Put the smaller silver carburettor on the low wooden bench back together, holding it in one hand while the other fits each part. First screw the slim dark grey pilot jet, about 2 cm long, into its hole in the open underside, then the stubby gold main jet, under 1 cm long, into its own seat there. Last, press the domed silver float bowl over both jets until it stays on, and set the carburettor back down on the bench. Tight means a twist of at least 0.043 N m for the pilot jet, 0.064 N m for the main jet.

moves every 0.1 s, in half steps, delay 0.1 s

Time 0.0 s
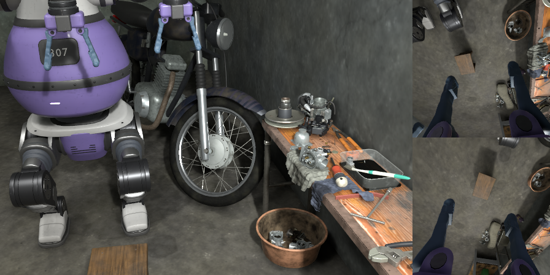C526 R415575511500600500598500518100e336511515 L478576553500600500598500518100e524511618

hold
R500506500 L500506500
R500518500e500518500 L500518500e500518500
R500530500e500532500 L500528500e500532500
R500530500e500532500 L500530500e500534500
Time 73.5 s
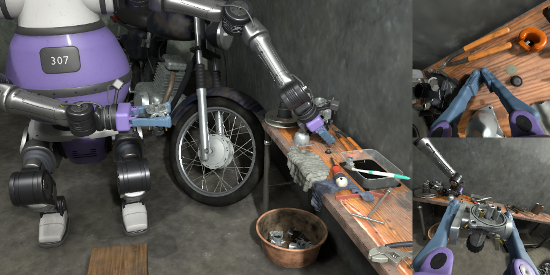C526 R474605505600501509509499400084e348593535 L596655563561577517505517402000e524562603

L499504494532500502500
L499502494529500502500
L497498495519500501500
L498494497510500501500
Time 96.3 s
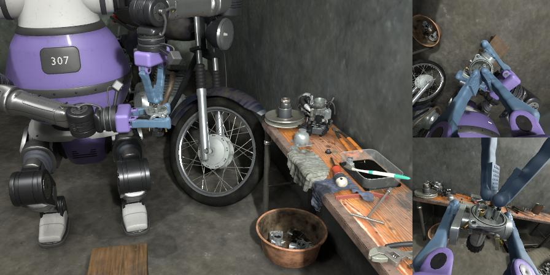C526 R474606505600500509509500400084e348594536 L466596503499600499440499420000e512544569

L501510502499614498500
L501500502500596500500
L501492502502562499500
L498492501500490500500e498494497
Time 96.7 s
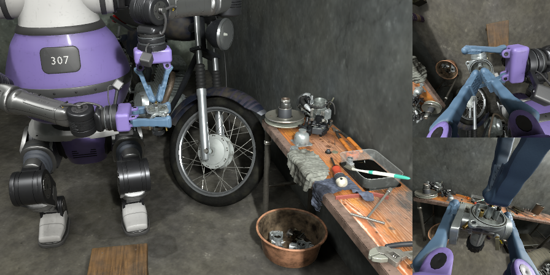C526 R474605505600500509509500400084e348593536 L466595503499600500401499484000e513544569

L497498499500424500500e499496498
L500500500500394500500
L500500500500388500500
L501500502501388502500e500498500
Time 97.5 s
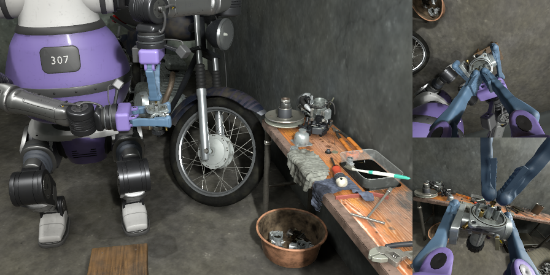C526 R474605505600501509509499400084e348593535 L466594503499600499501499400000e513543569

L500498500501386502500
L500498500501388502500
L500500500501388502500e501498502
L500502500503388501500
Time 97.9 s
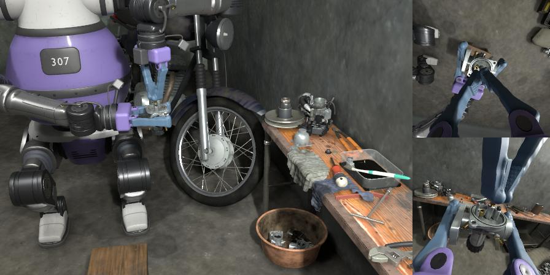C526 R474605505600501509509499400084e348594535 L466594503499600499577500436000e513543569

L500500500502388499500
L500500500500388500500e499498498
L500498500500388500500
L500500500501386502500
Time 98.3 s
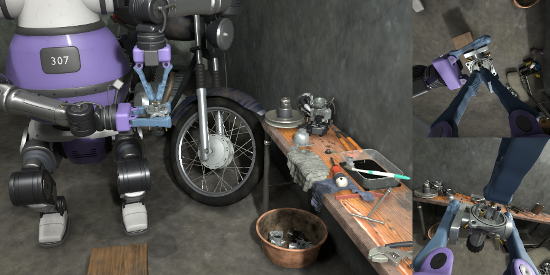C526 R474605505600501509509499400084e348593535 L466594503500600499599501517000e513543569

L500502500501388502500
L500500500500388500500e499498498
L498498501500388500500
L500498500501388502500
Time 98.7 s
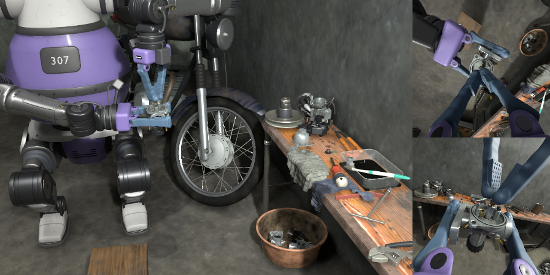C526 R474605505600501509509499400084e348593535 L466594503500600499551501586000e513543569

L500500500501388502500e499498498
L500502500500386500500
L500502500500396500500
L501502502501436502500
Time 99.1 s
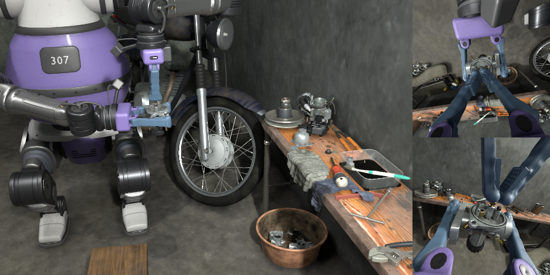C526 R474605505600501509509499400084e348593535 L466594503500600499469501595000e512543569

L500502500500478500500
L500500500
hold
L500502500500508500500
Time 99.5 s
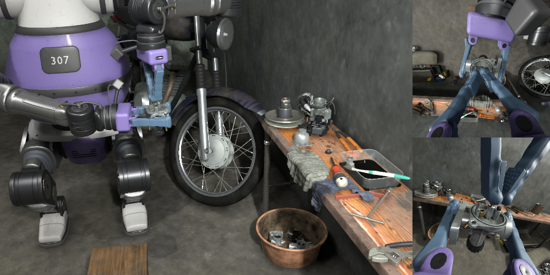C526 R474605505600501509509499400084e348593535 L466595503500600499451501587000e512544568

L500510500500550500500e500500500
L500518500500594500500e500502500
L501516502500614500500e500502500
L501510502499618498500e500500500
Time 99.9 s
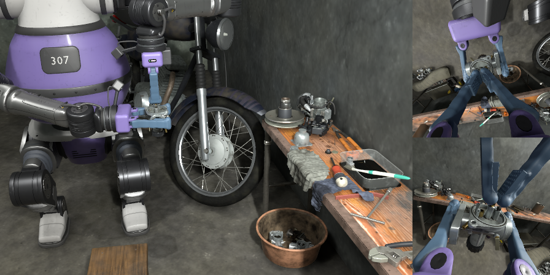C526 R474606505600501508508500400084e348593535 L466596503500600499486501599000e512544569

L501508502499618498500e501500502
L501510502500618500500e501502502
L503512501500618500500e500502500
L503512501499618498500e500502500
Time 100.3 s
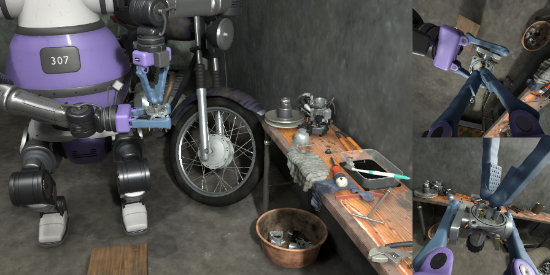C526 R474606505600500509509500400084e348593536 L466596503499600499577502564000e513543569

L500510500499618498500
L500510500499618498500
L500510500499618498500
L500512500499618498500e500500500
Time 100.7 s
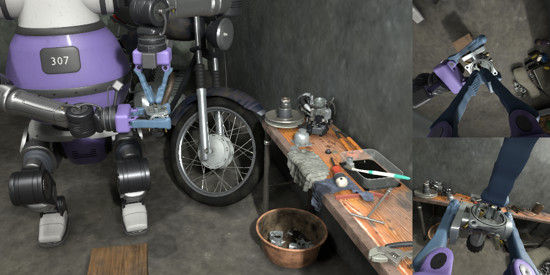C526 R474606505600500509509500400084e348594536 L466596503499600499598501480000e513544569

L500510500499618498500e499498498
L501510502499618498500e500500500
L500510500499618498500e500500500
L500510500499618498500
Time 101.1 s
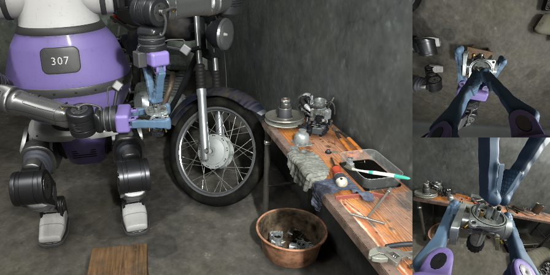C526 R474606505600500509509500400084e348594536 L466596503499600499546499411000e513543569

L498512501501618497500
L498512501502618499500
L498510501500618500500
L500510500500618500500e499500498
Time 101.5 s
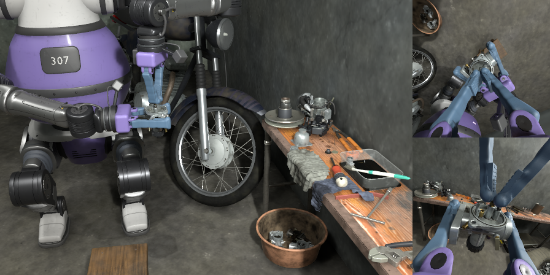C526 R474606505600500509509500400084e348594536 L466596503499600500459499409000e512543569

L500512500499618498500e499496498
L498510501499614498500e500498500
L499500503500596500500
L499490503500564500500
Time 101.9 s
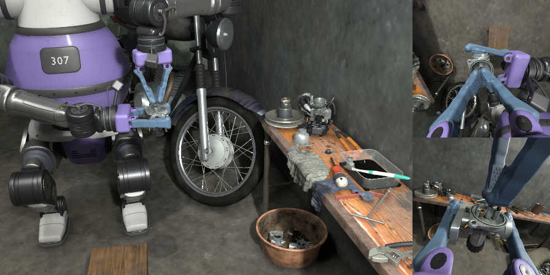C526 R474606505600500509509500400084e348594536 L466596503500600499404499471000e512542569

L498492501500492500500
L498498501500422500500
L500500500501392502500e502496499
L502500499501388502500
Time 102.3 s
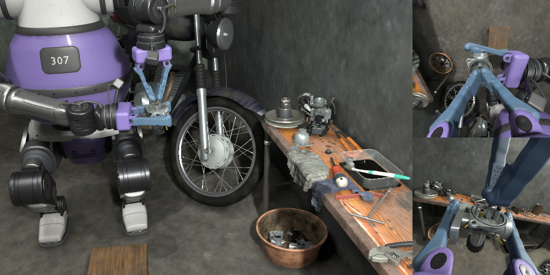C526 R474605505600500509509499400084e348593535 L466595503499600499413499451000e513543569

L500498500500388500500
L500500500500388500500
L500500500501388502500e499500498
L500500500501388502500
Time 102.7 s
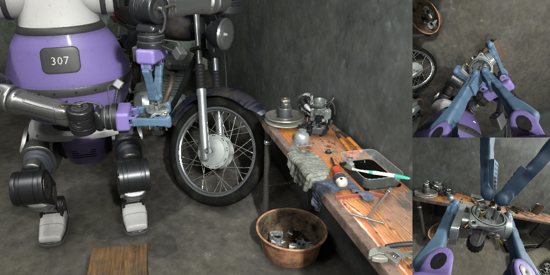C526 R474605505600501509509499400084e348593535 L466595503499600499480499402000e513543569

L500500500501388502500
L500500500501388502500e502494499
L500500500502388499500
L498498501502388499500
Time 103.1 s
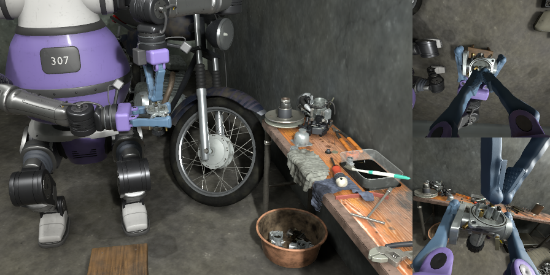C526 R474605505600501509509499400084e348593535 L466595503499600499561500421000e513542569

L500500500501386502500
L500500500501388502500
L500500500500388500500e502494499
L500500500500388500500
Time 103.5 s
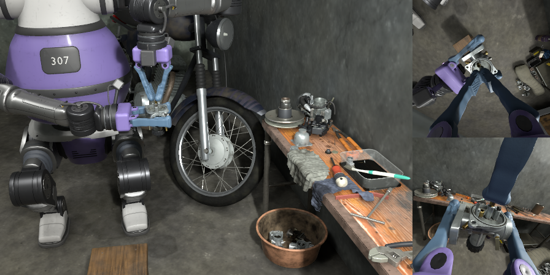C526 R474605505600501509509499400084e348593535 L466595503499600499600501495000e513543569

L500498500501388502500
L500500500501388502500
L500500500500388500500e499500498
L500500500500388500500
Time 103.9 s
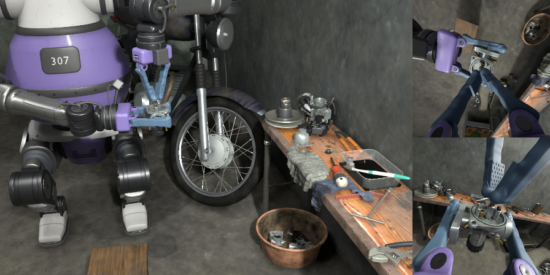C526 R474605505600501509509499400084e348593535 L466594503499600499569501573000e513543569

L500500500501388502500e502494499
L500500500501388502500
L500500500500386500500
L498502501500394500500
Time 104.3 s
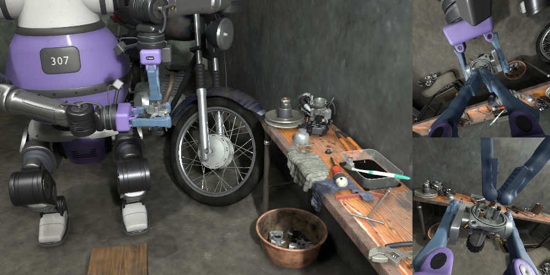C526 R474605505600501509509499400084e348593535 L466594503500600499489501599000e513542569

L500502500501436502500
hold
L500500500500498500500
hold
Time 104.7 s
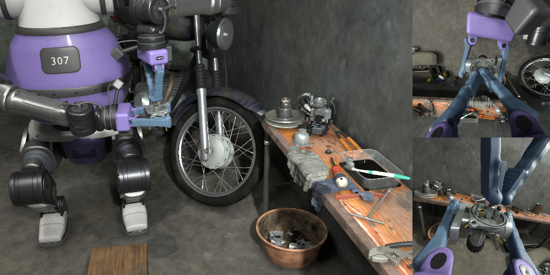C526 R474605505600501509509499400084e348593535 L466595503499600500452500588000e512543569

L500502500500508500500
L500512500500550500500e500500500
L500518500499594498500e500502500
L501514502499612498500e500502500
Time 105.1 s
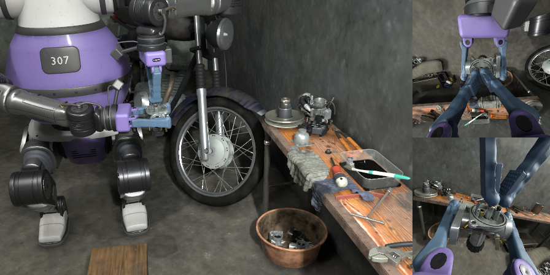C526 R474606505600501509509499400084e348593535 L466596503499600499476501597000e512543569

L501510502499616498500e501502502
L501510502499618498500e500502500
L501510502500618500500e500502500
L503510501502618499500e500504500
